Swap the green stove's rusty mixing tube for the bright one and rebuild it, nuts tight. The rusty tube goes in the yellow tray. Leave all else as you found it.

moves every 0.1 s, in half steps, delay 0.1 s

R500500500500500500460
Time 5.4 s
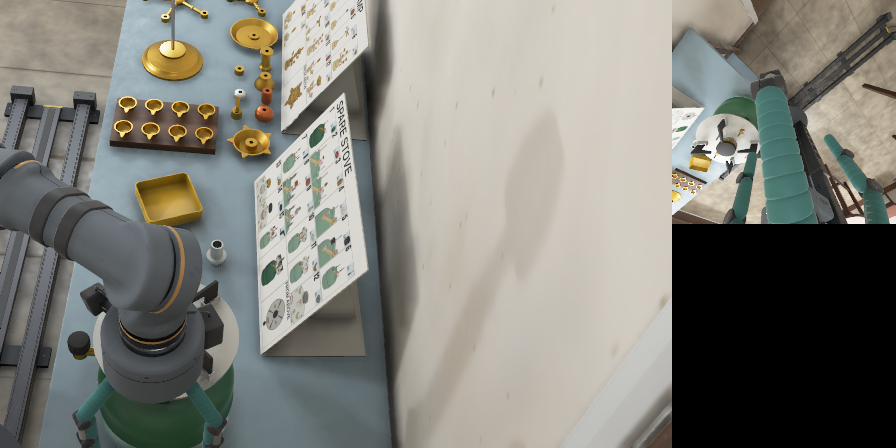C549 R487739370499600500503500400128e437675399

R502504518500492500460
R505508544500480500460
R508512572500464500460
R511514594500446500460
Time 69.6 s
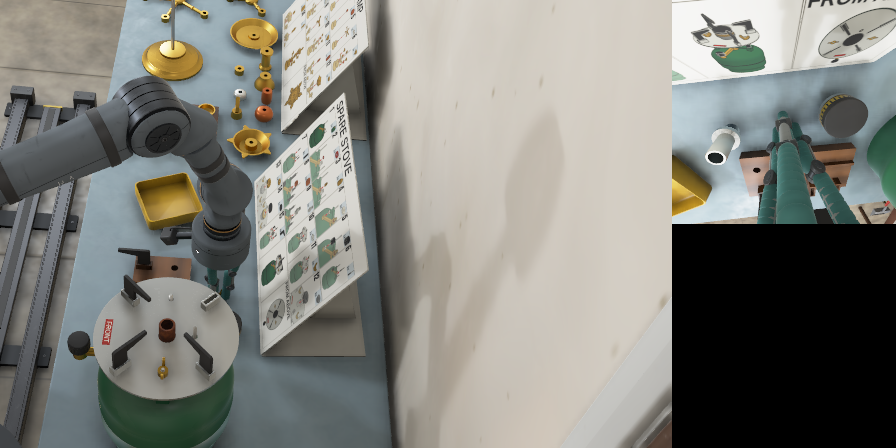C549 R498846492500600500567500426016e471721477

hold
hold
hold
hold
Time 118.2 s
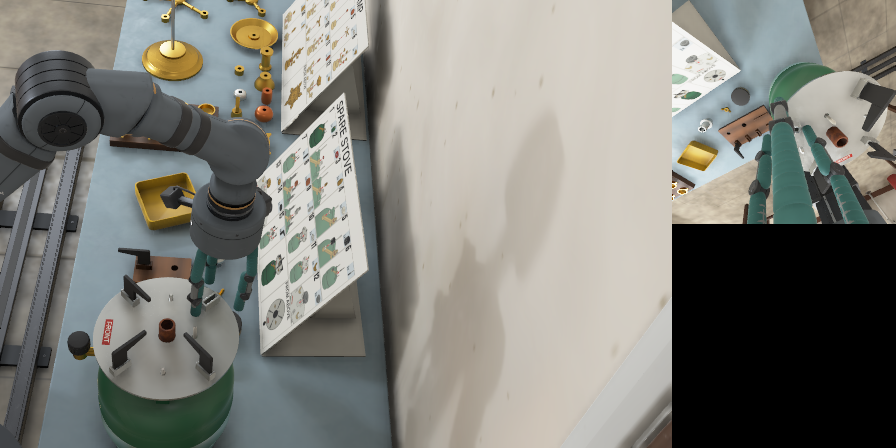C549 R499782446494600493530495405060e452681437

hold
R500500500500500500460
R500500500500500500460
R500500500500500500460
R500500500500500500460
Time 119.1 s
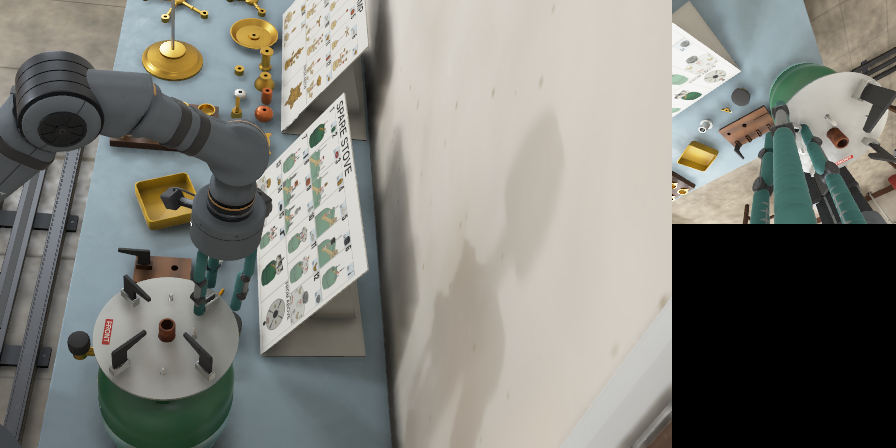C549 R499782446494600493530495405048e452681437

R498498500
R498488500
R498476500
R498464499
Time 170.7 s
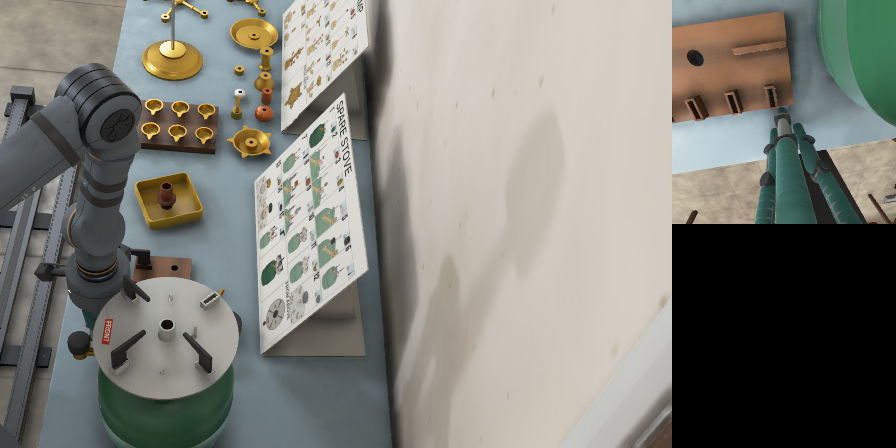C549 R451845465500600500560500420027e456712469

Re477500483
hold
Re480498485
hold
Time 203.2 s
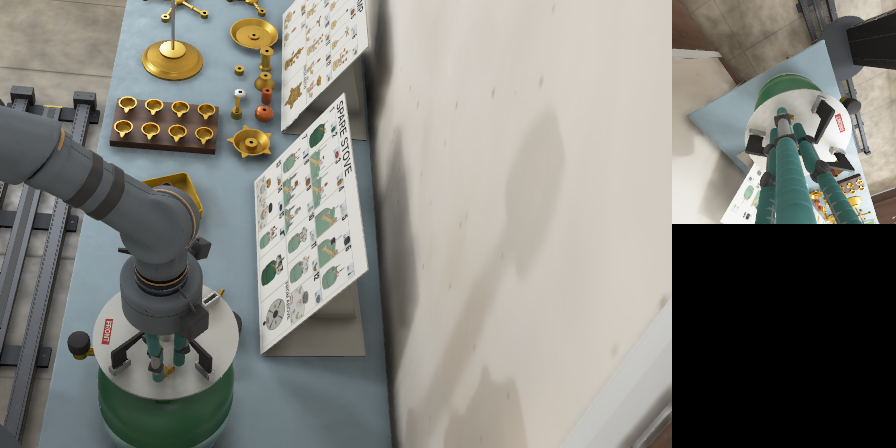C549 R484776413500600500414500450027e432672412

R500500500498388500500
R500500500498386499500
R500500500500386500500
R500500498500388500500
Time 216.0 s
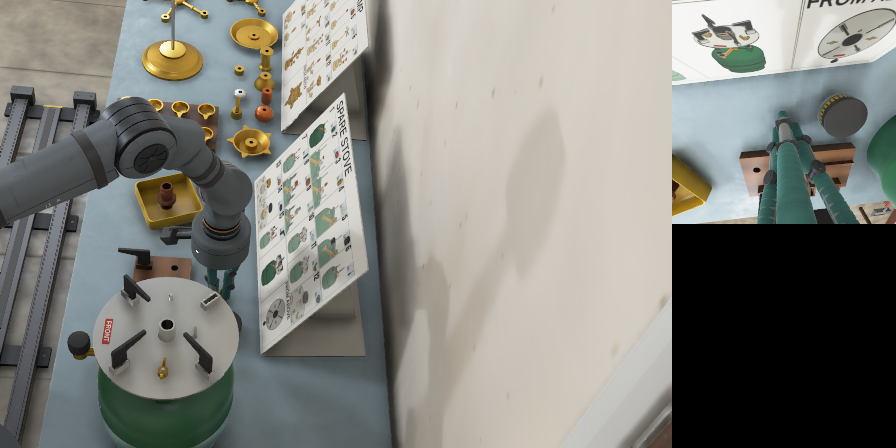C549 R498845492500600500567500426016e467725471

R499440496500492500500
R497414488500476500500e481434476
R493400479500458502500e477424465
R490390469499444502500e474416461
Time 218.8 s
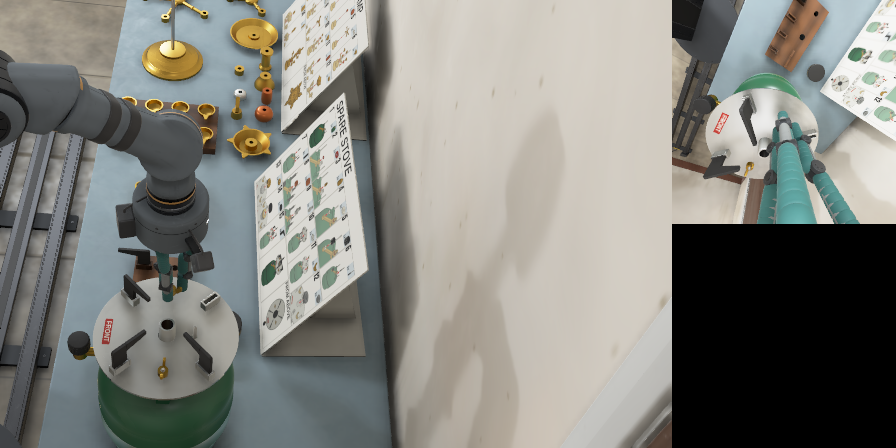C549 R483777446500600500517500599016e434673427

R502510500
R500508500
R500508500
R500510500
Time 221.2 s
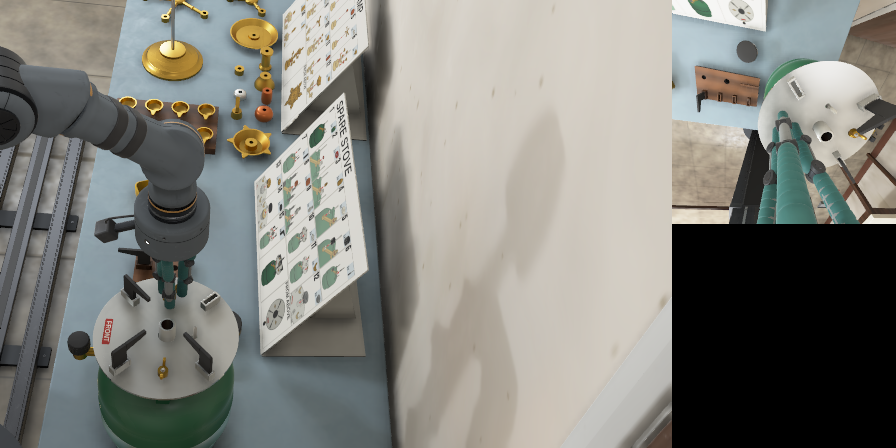C549 R483780445500600500570500429016e436673428

R500504498502610500500
R500504500500610500500
R500504500500610500500
R500504500500610500500
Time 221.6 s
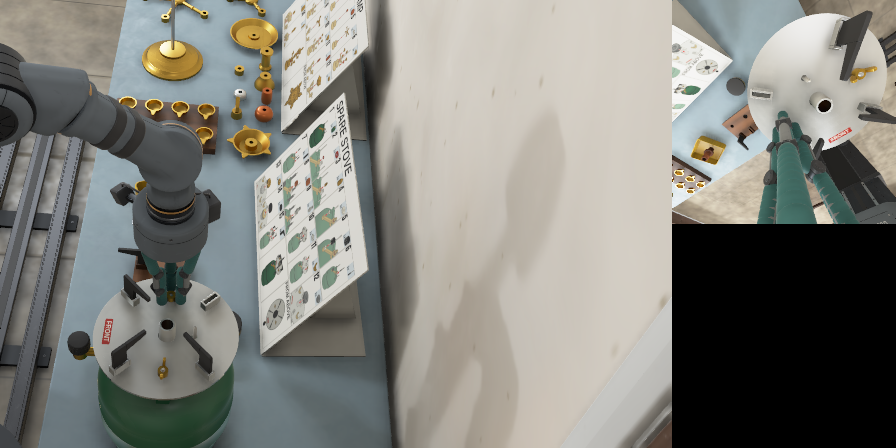C549 R482780445500600500494500400016e436672429

R500504500500610502500e502504500
R500504500500610502500
R500504500502608501500
R500504500502610501500
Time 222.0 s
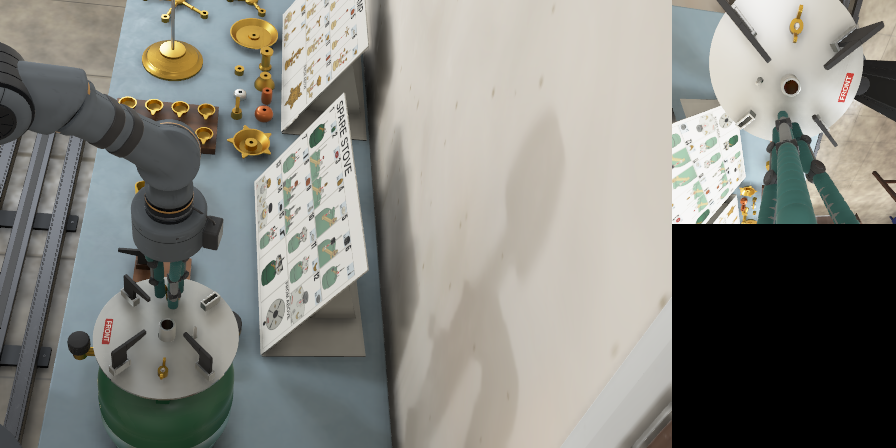C549 R482780445501600500422501437016e435672429

R500504500500610502500
R500504502501608504500
R500504502503610503500
R500504502502610501500
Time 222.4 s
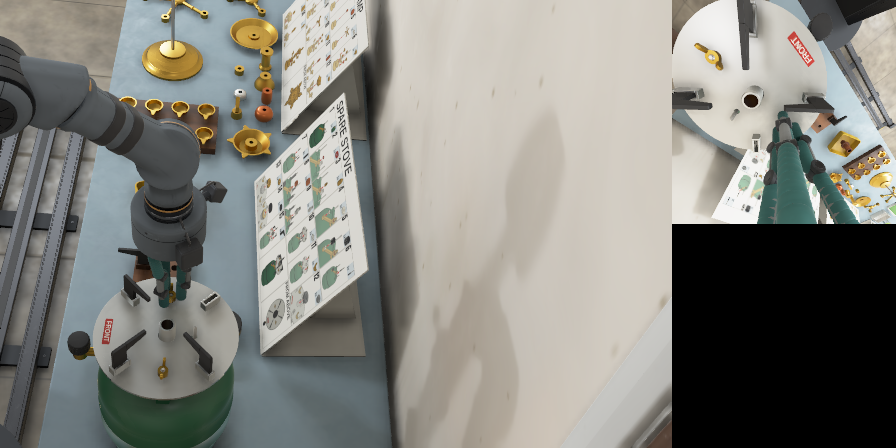C549 R482780445501600500401501516016e436671430

R500504502502610501500
R500504502502610501500e504502499
R502504501502610501500
R502504501504602501500
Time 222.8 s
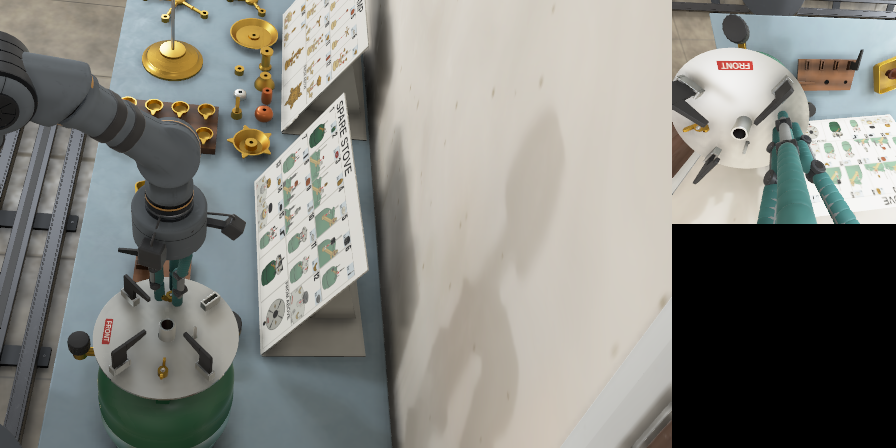C549 R482780446500600499445501584016e436671432

R500504500502564501500
R500504500
R500504500502504500500
hold
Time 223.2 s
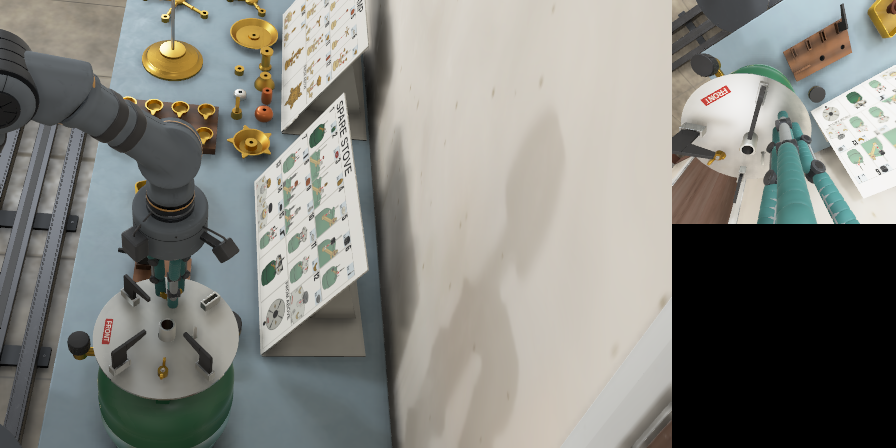C549 R482780446500600499471501596016e436671432

hold
R500504500502500500511
hold
hold
hold
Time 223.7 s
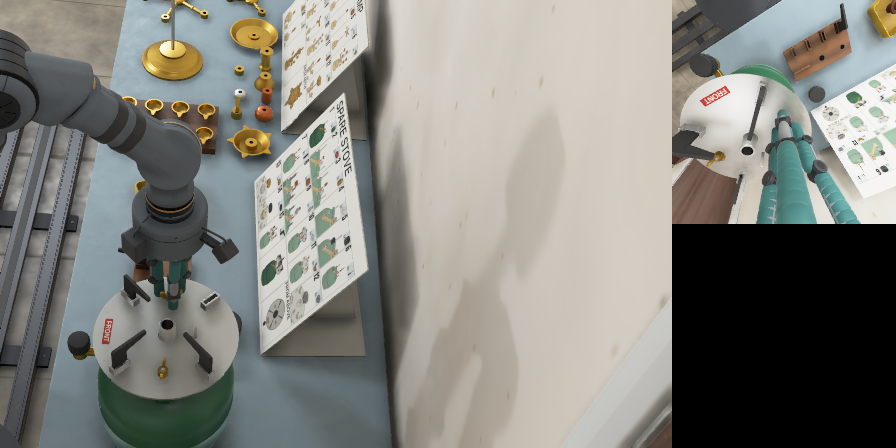C549 R482781446500600500471500596027e436671432

R500496500
R500480500
R501466498500492500500
R501474498500452500500
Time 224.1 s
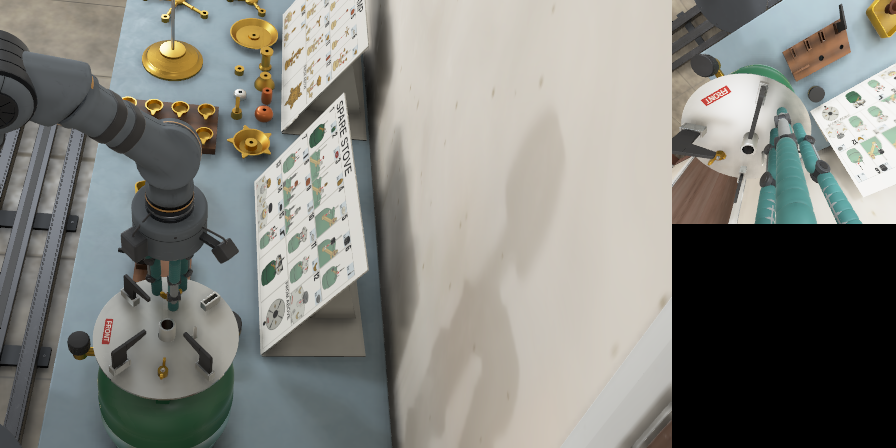C549 R483778445501600500470500595027e434670431

R500492498498410500500
R500500500498390500500
R500502500500386500500
R500500500500386500500
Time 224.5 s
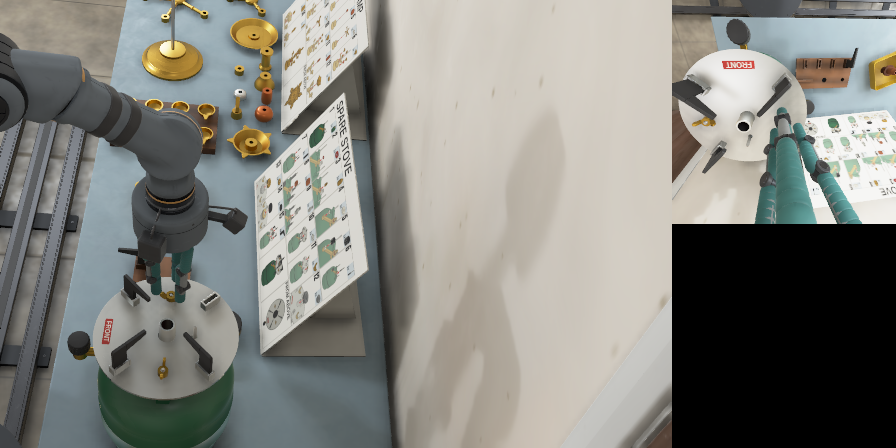C549 R483775445500600500417500555027e434670430

R500500500500386498500
R500500500500386498500
R500500500500388500500
R502500500500388500500
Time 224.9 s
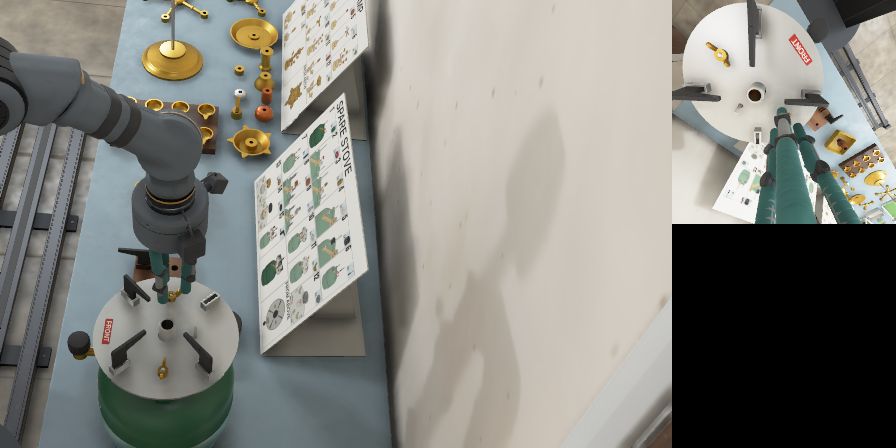C549 R482775445500600500404500471027e434671429

R500500500500386498500
R500500500500386498500
R500500500500388500500
R500500500498388500500
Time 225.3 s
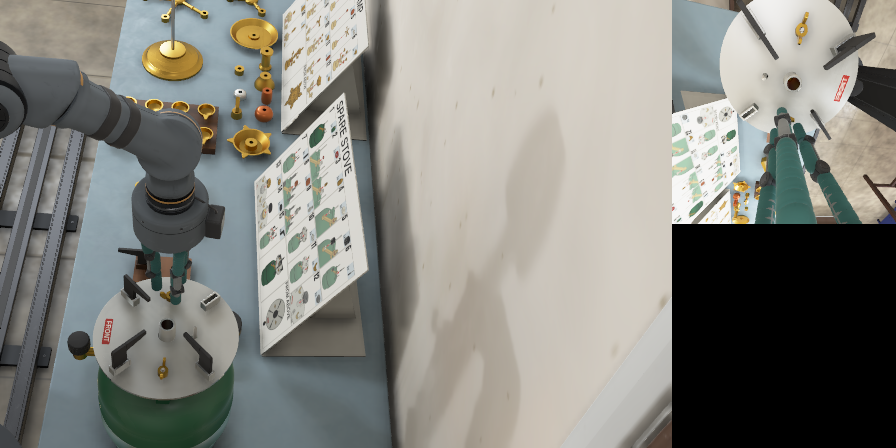C549 R483775445500600500461500408027e434671428

R500500500500386498500
R500500500500386500500
R500500500500388500500
R500500500500388498500
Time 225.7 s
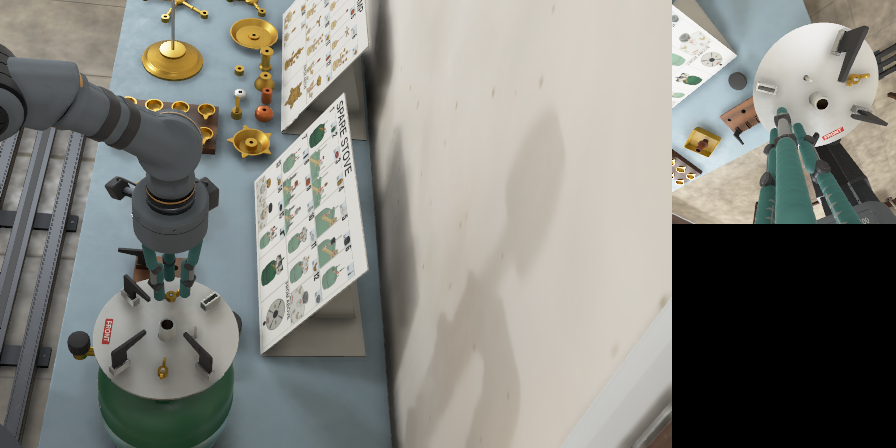C549 R483775445500600500545500411027e434672428

R500500500500386498500
R500500500498386500500
R500500500498388500500
R500500500500388498500
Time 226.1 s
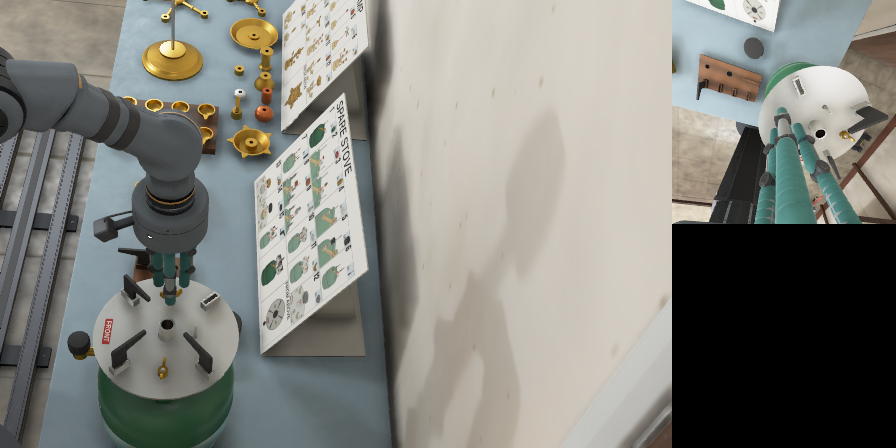C549 R483775445500600500597500477027e434672427

R500500500500388498500
R500500500500386500500
R500504500498394500500
R501522498500436498500
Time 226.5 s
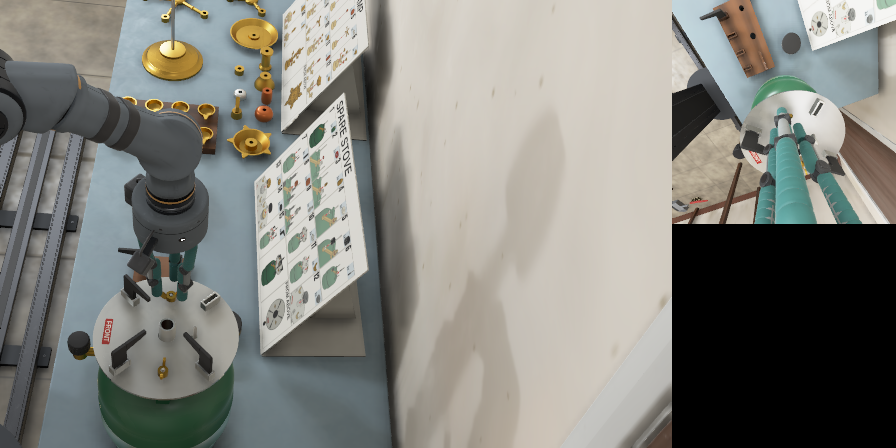C549 R483775445500600500581500559027e434673427

R501534498500478500500e512516497
R500524498
hold
R500500500
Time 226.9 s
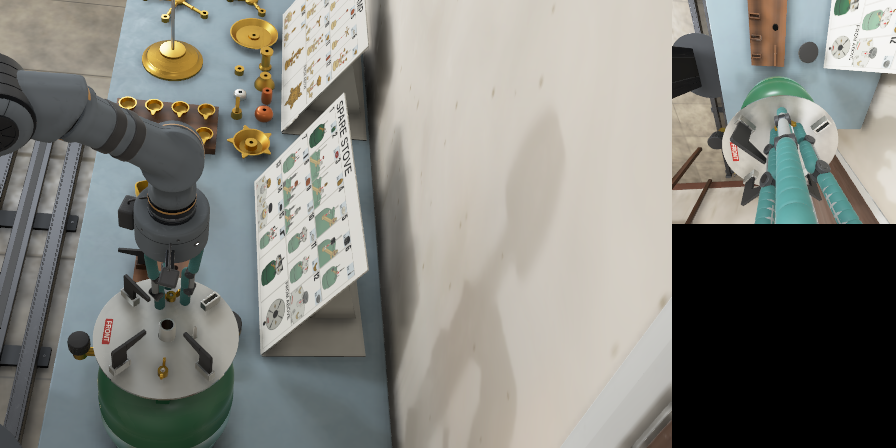C549 R483781445499600500568500573027e436675427

R500500500
R500500500500500500482
hold
hold
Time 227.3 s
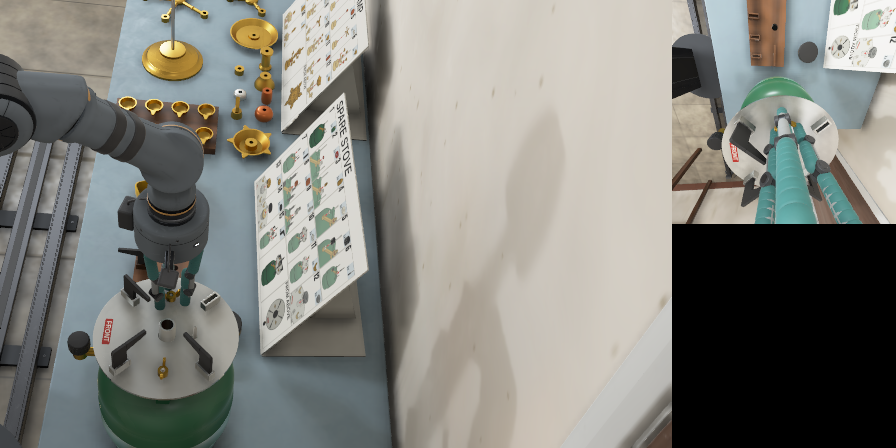C549 R483781445500600500568500573026e436675427

hold
hold
hold
hold
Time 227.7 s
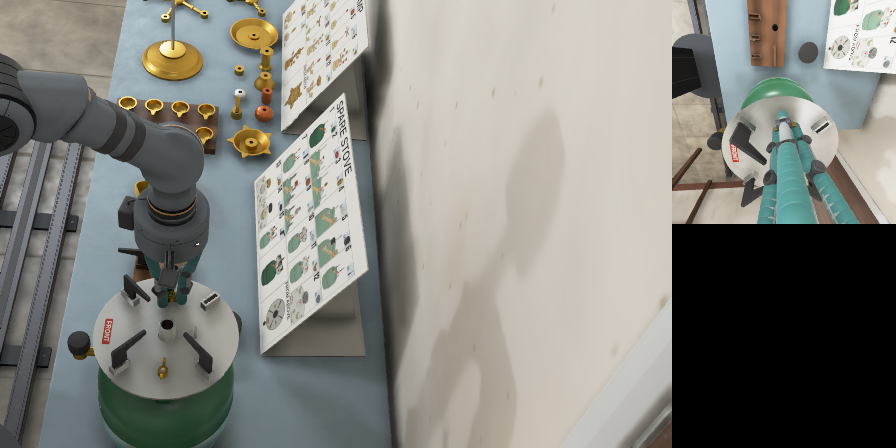C549 R483781445499600500568500573016e436675427

hold
R500500500500508498500
R500500500500550498500
R500500498500592500500
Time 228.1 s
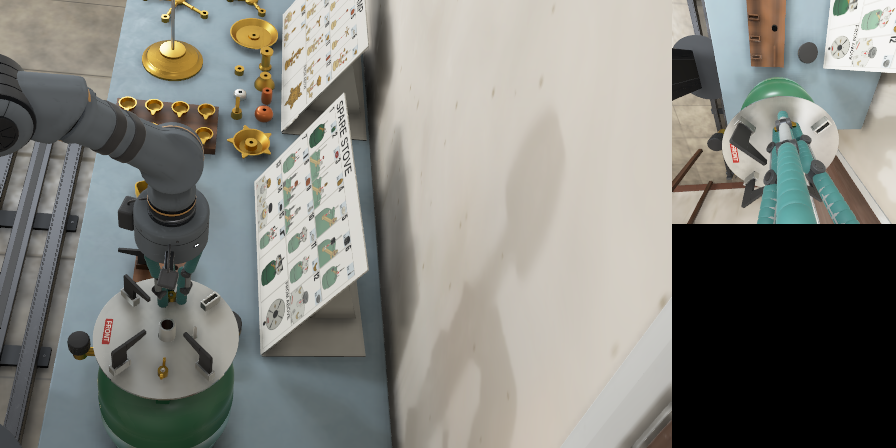C549 R483781445500600501573500568016e436675427

R500500500500610502500
R500500500500612502500
R500500500500614502500
R500500500500614502500
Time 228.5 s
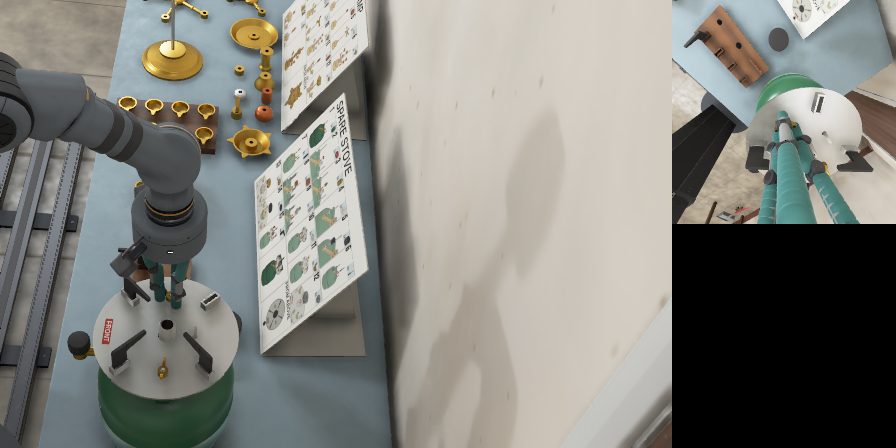C549 R482781445501600500600499491016e435674427

R500500500500614502500
R500500500502614501500
R500500500502614501500
R500500502503612503500e503504497
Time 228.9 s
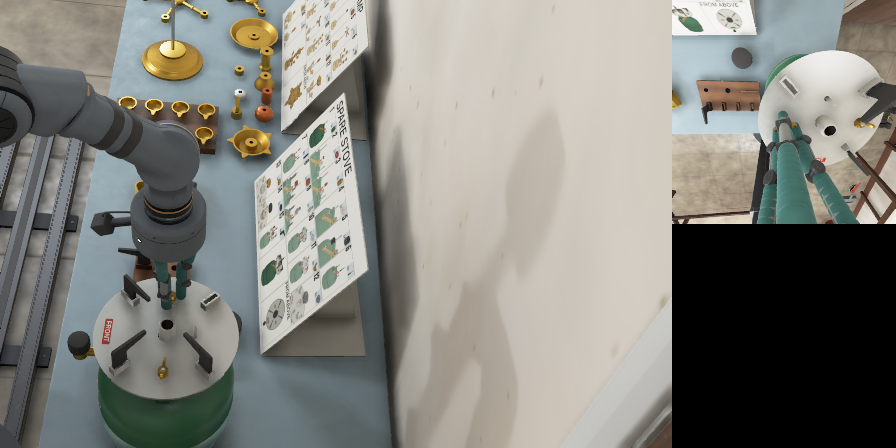C549 R482781445501600500557499418016e435673428

R500500502503614503500
R500500502502614501500
R502500501502614501500
R502500500502612501500
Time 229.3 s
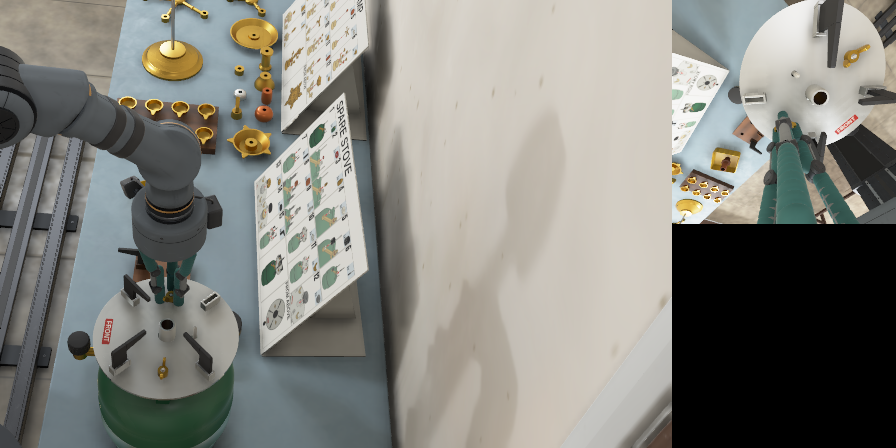C549 R482781445500600499473499404016e436673429

R502500500502614501500
R502500500502614500500
R502500500502614500500
R502500500502614500500
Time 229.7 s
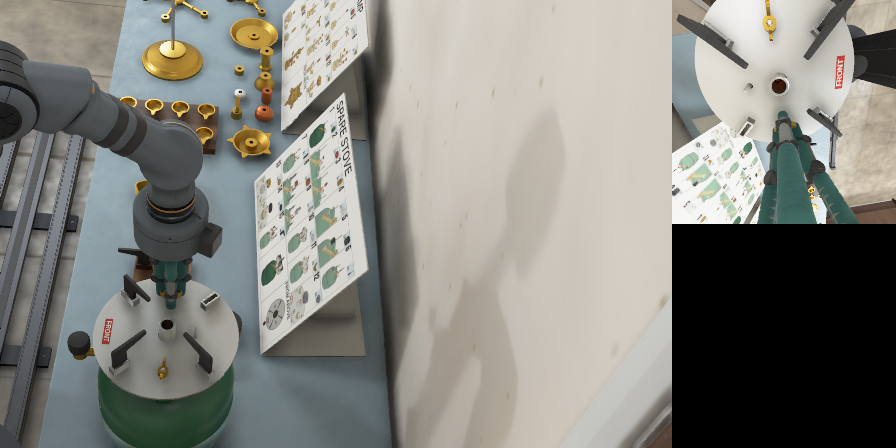C549 R482781446500600499409500458016e437673430

R502500500502614500500e499502496
R502500500502614500500
R501500498504614499500
R501500498502614500500
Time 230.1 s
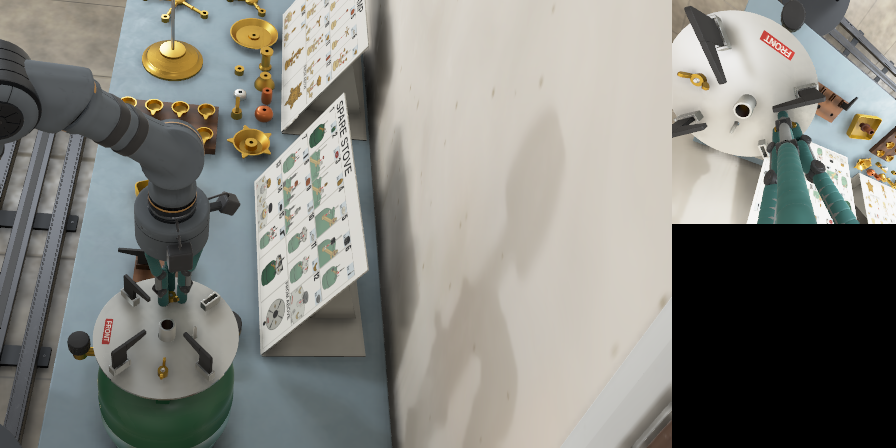C549 R483781446500600499410500543016e437672430

R501500498502614500500
R501500498502604500500
R500500498500564500500
R500500500500522498500
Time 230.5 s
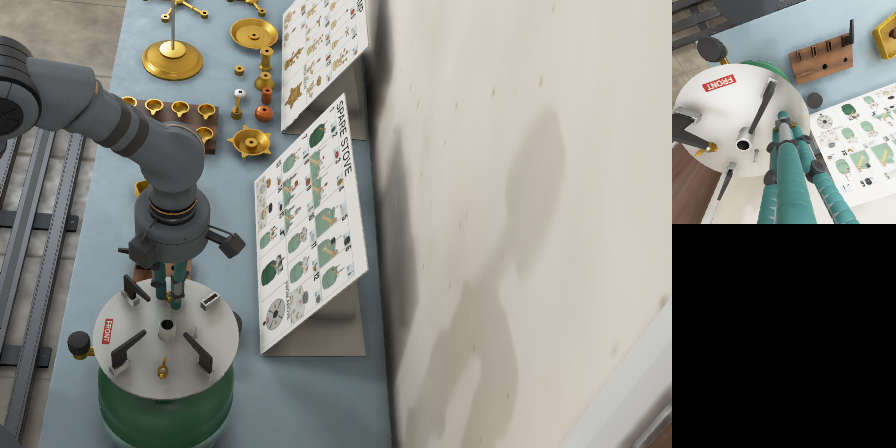C549 R483781445499600500463500593016e437672431

R500500500500504498500
hold
R500500500500500498511
hold
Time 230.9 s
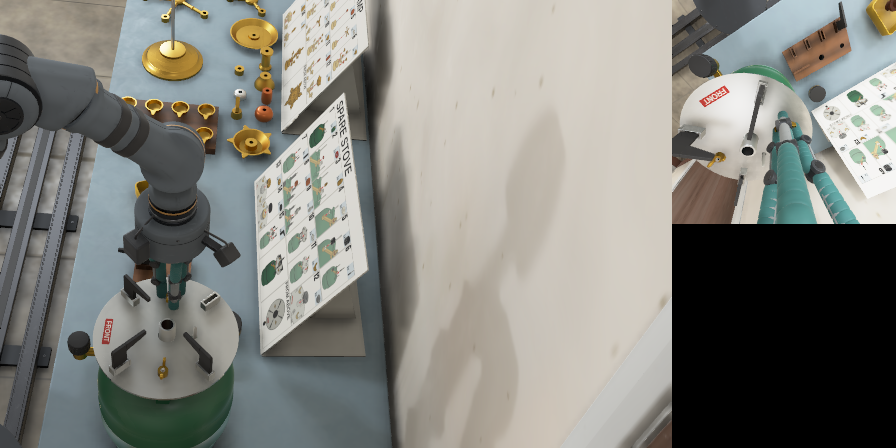C549 R483781445499600500472500596016e437672431

hold
hold
R500498500
R498480500
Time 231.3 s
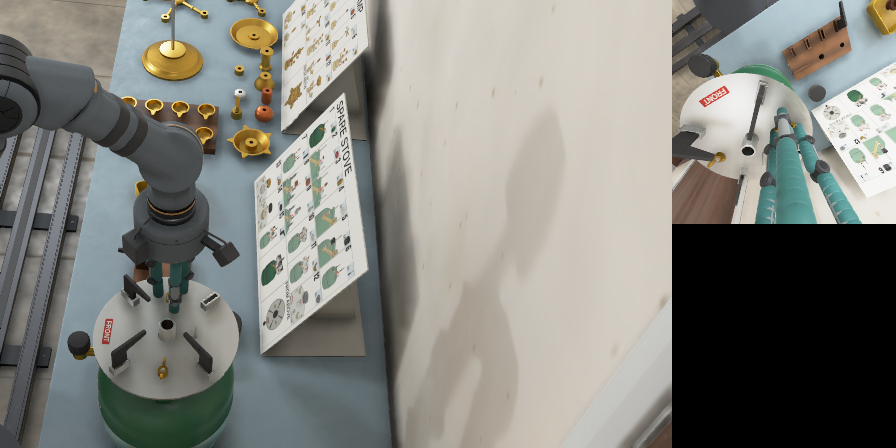C549 R483781445500600500472500596027e437672431

R498464500500492500500
R498474500500452500500
R498492500500408500500
R500500500498390500500
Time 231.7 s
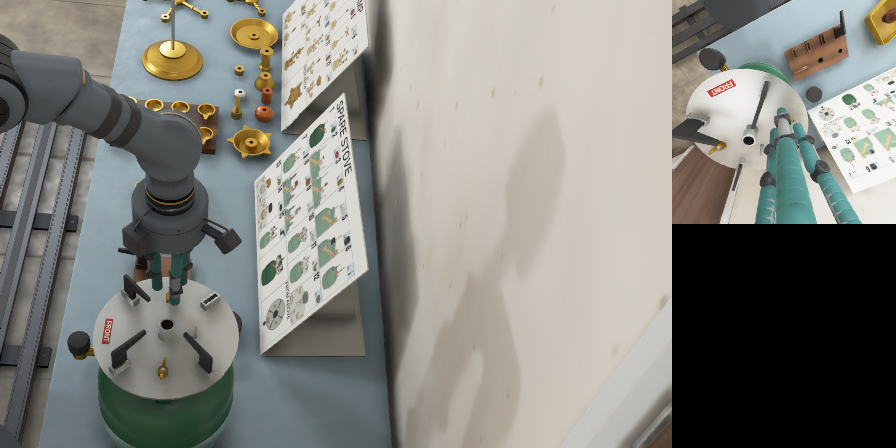C549 R482775445500600500449500586027e434670430

R502502500498386500500
R500500500500386498500
R500500500500388498500
R500500498500386500500
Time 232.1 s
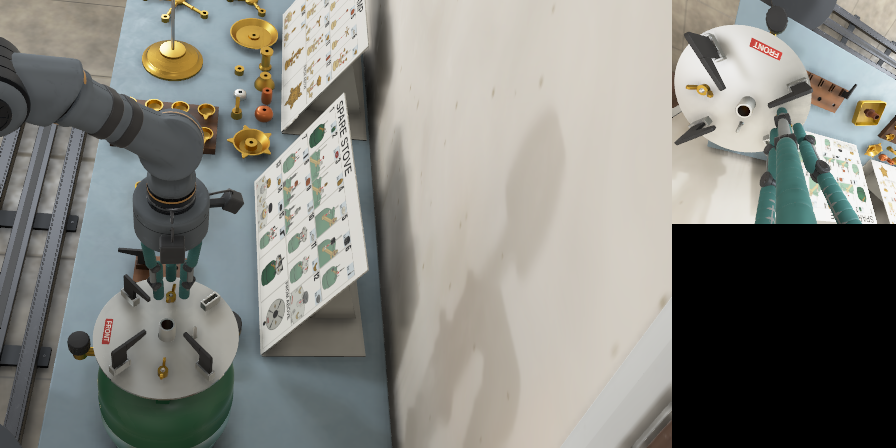C549 R483776445500600500401500516027e434671429

R500500500500388500500
R500500500500388500500
R500500500500386498500
R500500500500386498500
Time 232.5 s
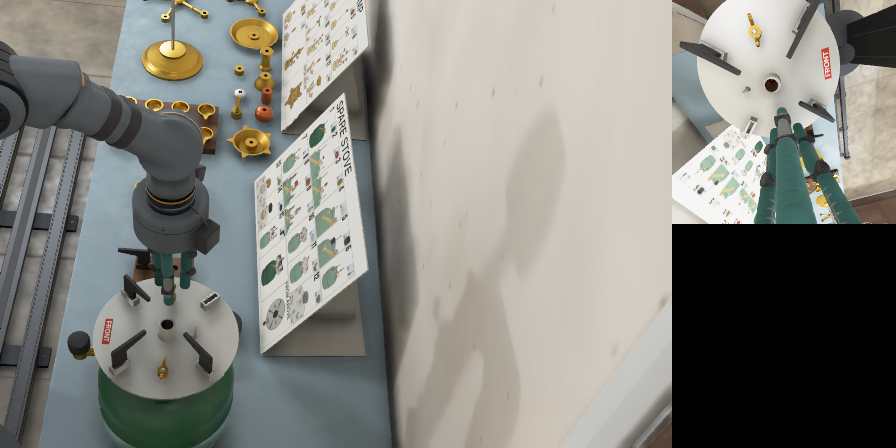C549 R483776445500600500424500435027e434671428

R500500500500386500500
R500500500498388500500
R500500500498388499500
R500500500500386498500
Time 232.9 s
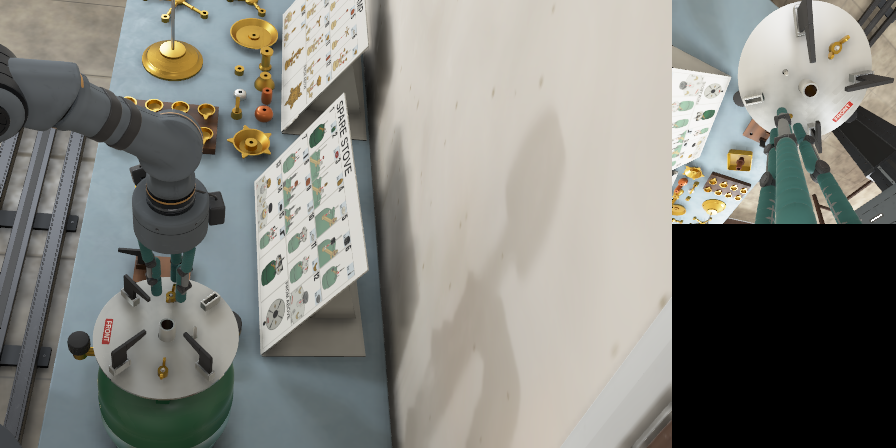C549 R483776445500600500501500400027e434672428

R500500500500386500500
R500500500500388500500e500508494
R500500500498388500500
R500500498498386499500
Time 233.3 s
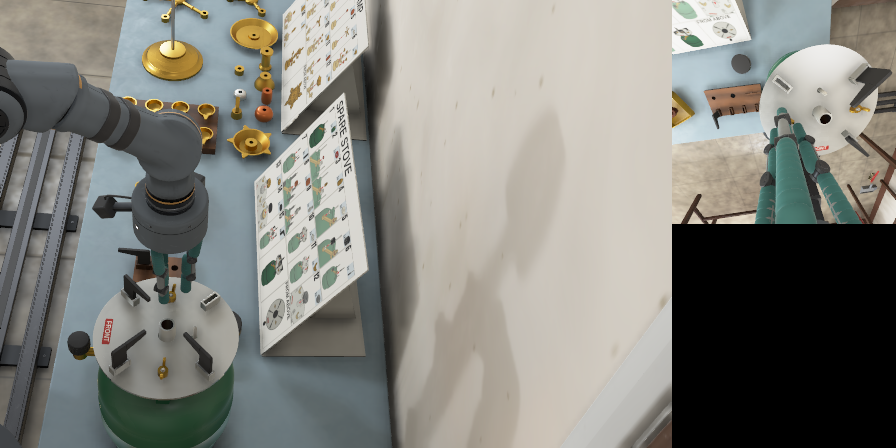C549 R483776445500600500570500429027e434672427

R500500500500386500500
R500500500500388500500
R502500500500388498500
R500500500500386498500
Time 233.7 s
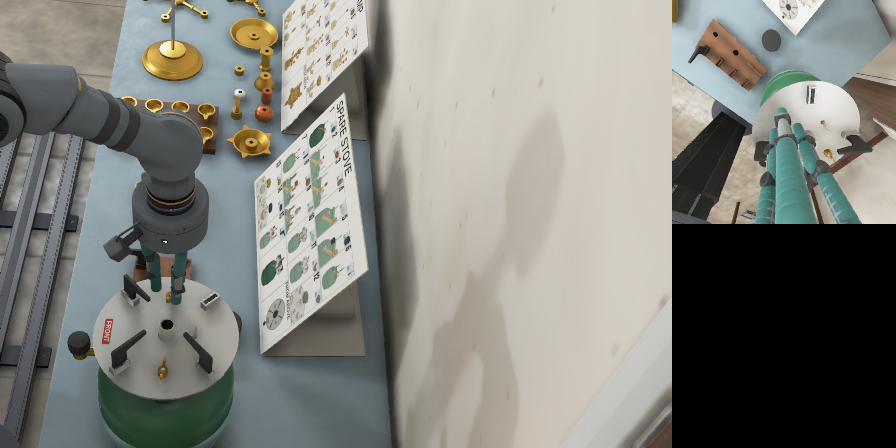C549 R483776445500600500598500518027e433673426

R500504500498394500500
R499520502498434500500
R499536502500478500500
R498526500
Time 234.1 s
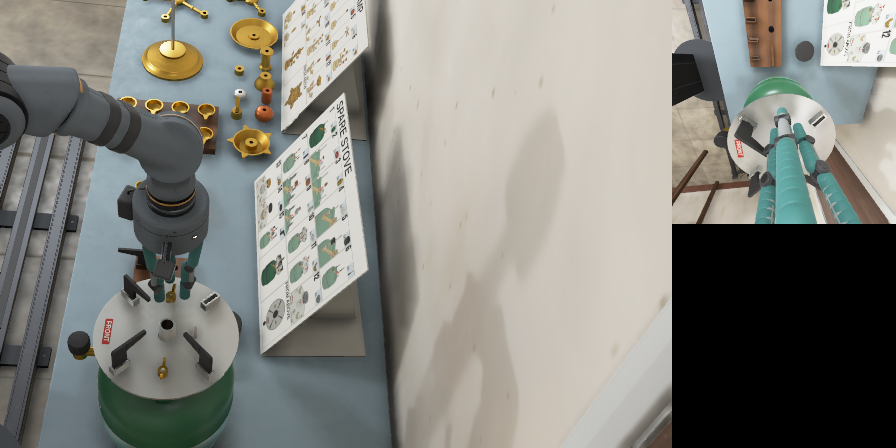C549 R482779446500600500569500572027e435674427

hold
hold
R500500500
R500502500500500500482
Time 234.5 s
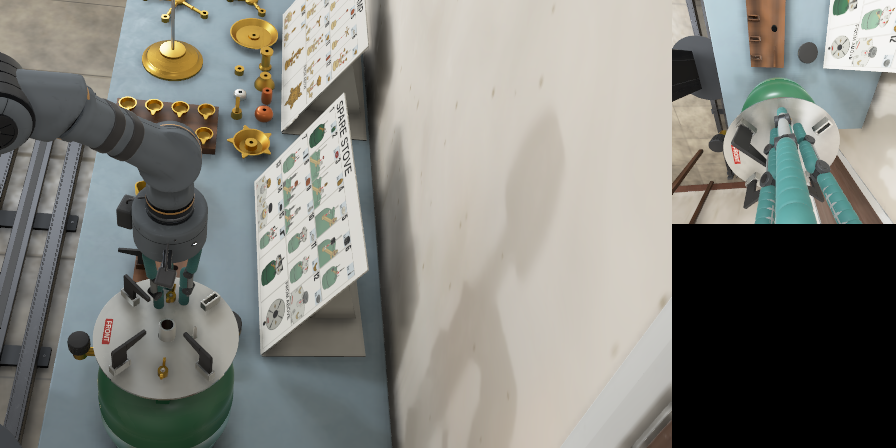C549 R482781445500600500569500572027e435675427

hold
hold
hold
R500498500
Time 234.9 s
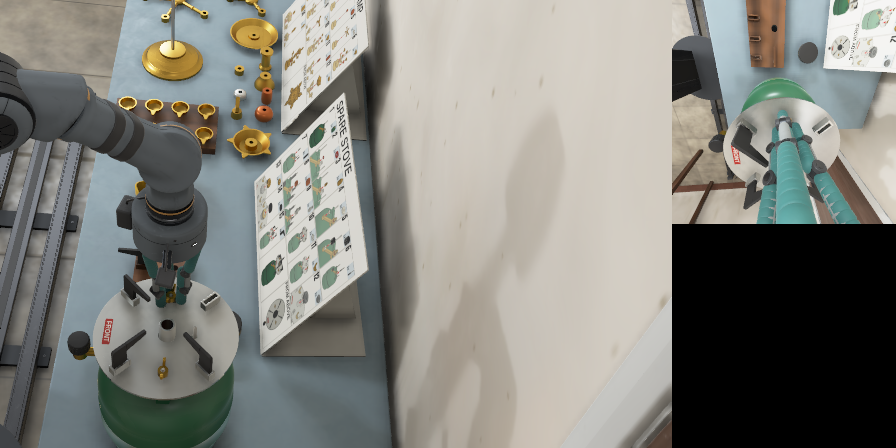C549 R482781445500600500569500572018e435675427

hold
hold
hold
R500498500500508500500
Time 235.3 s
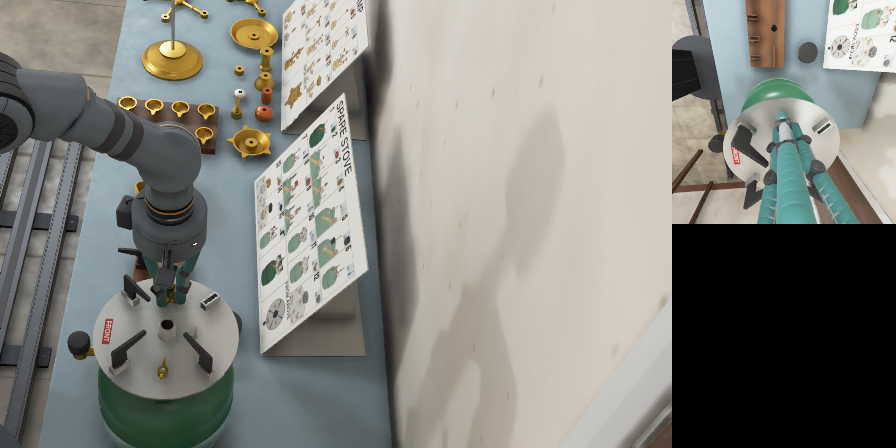C549 R482781445500600500569500572016e435675427

R500498500500548502500
R500498500500592502500
R500498500502610501500
R502498500502612501500e501504496
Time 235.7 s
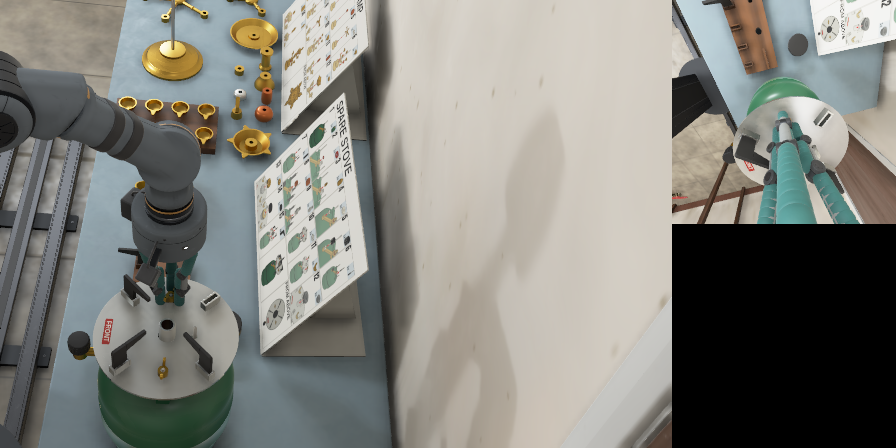C549 R482781446501600500595500533016e435674428

R502498500502612501500
R502498500502614501500
R502498500504614501500
R502498500504614501500
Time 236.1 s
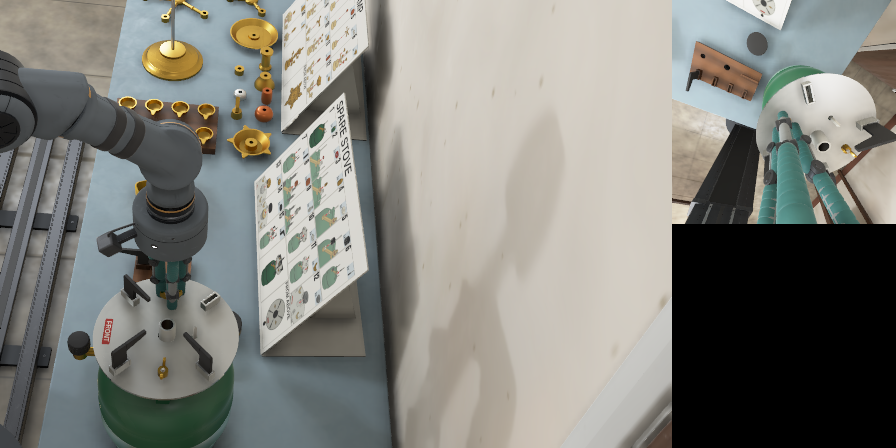C549 R483781446500600499586499449016e436674428

R502498500504614501500
R502498500504612499500
R502498500504612499500
R502498500504614499500
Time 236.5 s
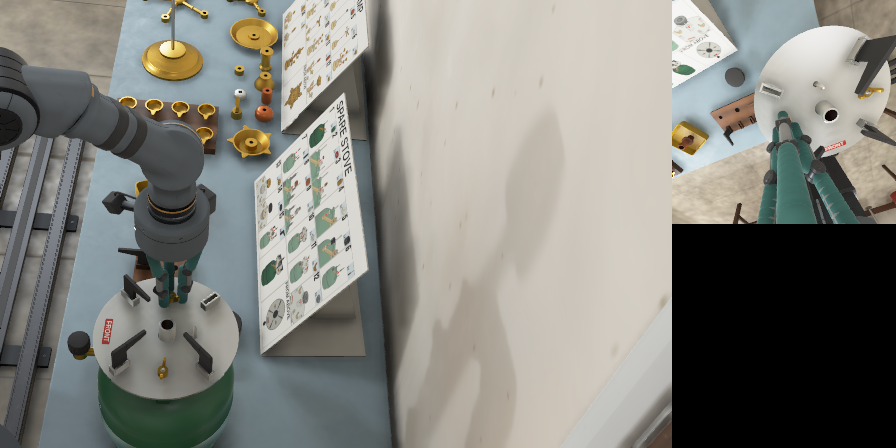C549 R483781445500600499516499401016e437674429

R502500500504614499500e496500493
R501500498504612499500
R500500498504614499500
R500500498502614500500
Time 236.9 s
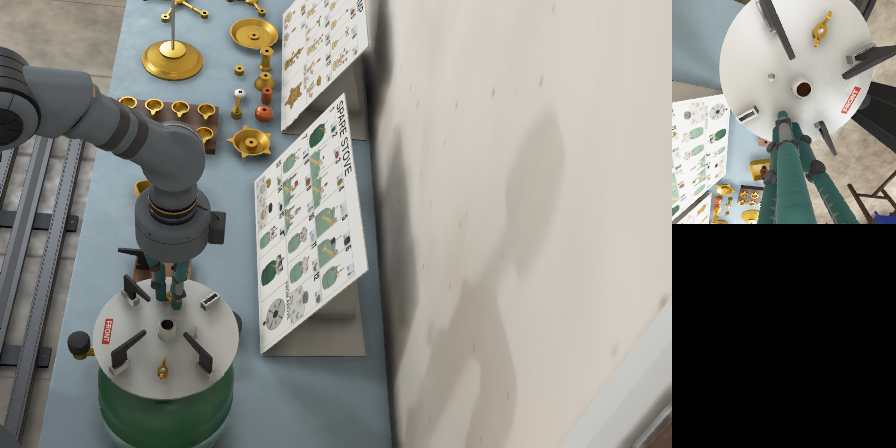C549 R483781445499600500435499424016e437674429

R500500500502614500500
R500500500500614498500
R500500500500612498500
R500500500500612500500e495500497
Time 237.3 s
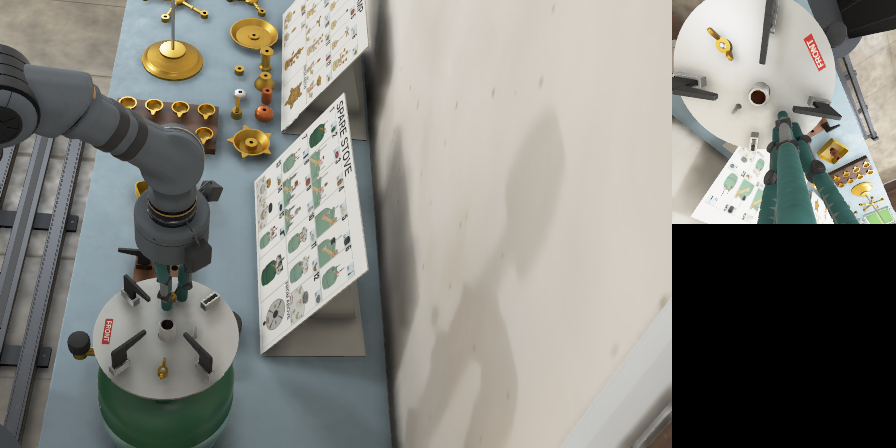C549 R483781445500600501400500502016e437673429

R500500500500612500500
R500500500500612500500
R500500500500614500500
R500500500500604502500
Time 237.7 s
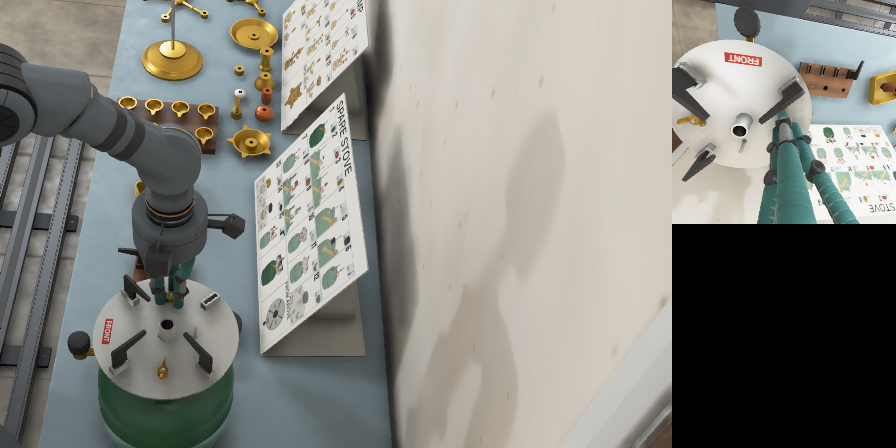C549 R482781445500600501436500577016e436672429

R500500500500566502500
hold
hold
hold
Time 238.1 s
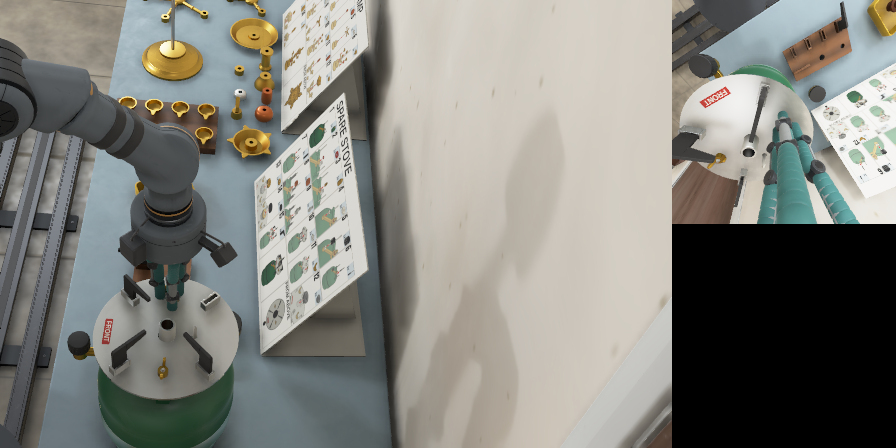C549 R482781445501600500471500596016e436672430

R500500500499500502511
hold
hold
hold
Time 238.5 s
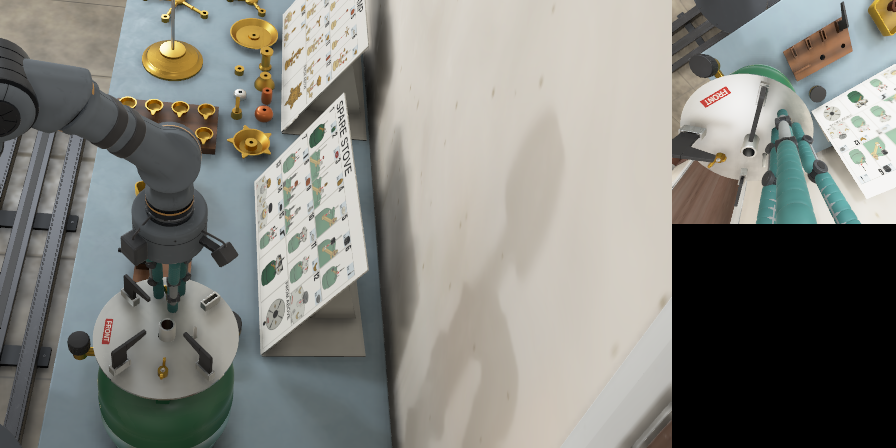C549 R482781445500600500471500596027e436672430

hold
hold
R500488500
R500470502
R500468502500474500500
